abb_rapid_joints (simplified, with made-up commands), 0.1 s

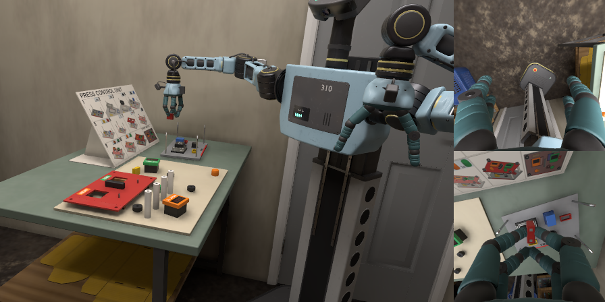R joints 70 117 -75 86 -79 90 -63, 228 -660 972, -1 5 -100, -84 -54 -2, 5, tips 19 -8 129, 19 13 130, -19 5 130, -19 -4 130. L joints 129 85 -96 133 -63 111 -9, 301 300 1092, 0 0 -100, 48 -88 0, 112, tips 19 66 131, 19 -66 131, -19 -66 131, -19 66 131. Torso joints 669. Base. Camera 896 601 1237, -59 -76 -28, -80 59 9
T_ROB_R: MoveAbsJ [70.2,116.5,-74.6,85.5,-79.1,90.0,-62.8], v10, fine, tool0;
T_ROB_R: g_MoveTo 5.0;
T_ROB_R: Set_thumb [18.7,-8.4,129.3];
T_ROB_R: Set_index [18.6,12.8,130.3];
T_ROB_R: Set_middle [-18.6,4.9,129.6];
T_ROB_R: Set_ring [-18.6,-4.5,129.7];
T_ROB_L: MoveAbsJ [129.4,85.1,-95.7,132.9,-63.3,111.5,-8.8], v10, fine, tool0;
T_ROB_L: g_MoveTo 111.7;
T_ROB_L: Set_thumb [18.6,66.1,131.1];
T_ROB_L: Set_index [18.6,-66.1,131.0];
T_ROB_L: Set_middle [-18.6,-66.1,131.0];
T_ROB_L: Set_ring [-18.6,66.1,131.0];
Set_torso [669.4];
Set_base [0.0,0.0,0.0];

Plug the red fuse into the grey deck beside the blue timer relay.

T_ROB_R: MoveAbsJ [69.8,118.6,-75.7,82.6,-78.0,90.4,-47.0], v150, fine, tool0;
T_ROB_R: g_MoveTo 0.0;
T_ROB_R: Set_thumb [18.7,14.6,116.3];
T_ROB_R: Set_index [18.6,-25.1,103.3];
T_ROB_R: Set_middle [-18.6,-29.3,102.2];
T_ROB_R: Set_ring [-18.6,29.4,102.7];
T_ROB_L: MoveAbsJ [129.5,85.0,-95.6,132.8,-63.2,111.6,-8.8], v10, fine, tool0;
Set_torso [668.5];
Set_base [0.0,-0.1,0.0];
